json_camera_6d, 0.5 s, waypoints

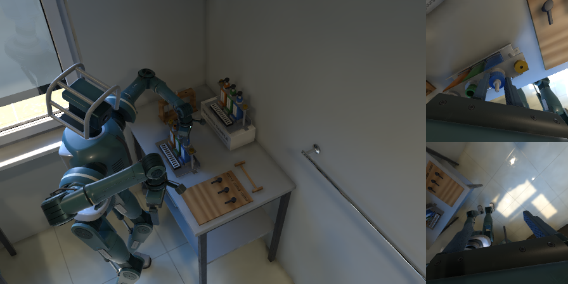R -178 215 1349, -1 69 72, -11 72 -69, 110. L -134 -5 2058, -1 69 72, -20 70 -68, 32. Base. Camera 1640, 1 -69 -72
{"right": {"position": [-0.178, 0.215, 1.349], "rotation": [0.994, 0.085, -0.068, -0.108, 0.716, -0.690], "gripper": 0.110}, "left": {"position": [-0.134, -0.005, 2.058], "rotation": [0.979, 0.152, -0.132, -0.201, 0.703, -0.682], "gripper": 0.032}, "base": [0.000, 0.000, 0.000]}

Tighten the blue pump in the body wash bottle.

{"right": {"position": [-0.178, 0.215, 1.349], "rotation": [0.994, 0.085, -0.068, -0.108, 0.716, -0.690], "gripper": 0.110}, "left": {"position": [-0.135, -0.005, 2.058], "rotation": [0.881, 0.346, -0.321, -0.472, 0.631, -0.616], "gripper": 0.047}, "base": [0.000, 0.000, 0.000]}
